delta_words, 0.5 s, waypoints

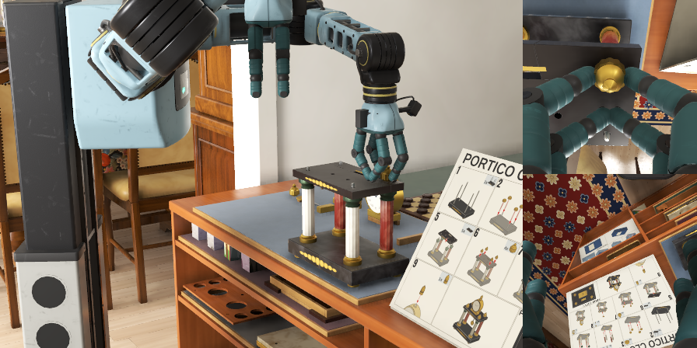R 8 179 1231, 0 100 0, 1 0 100, 112, tips 19 -66 131, 19 66 131, -19 66 131, -19 -66 131. L 203 396 1522, 0 100 0, 51 0 -86, 17, tips 18 17 130, 19 -17 131, -19 -5 126, -19 5 127. Base. Camera 603, -1 25 97, 100 2 0

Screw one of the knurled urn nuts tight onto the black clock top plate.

R right 0i500500500m500500500 L right 2 away 21 cw 68 close 15t500481491i500530484m500517490r500484491 B500500500
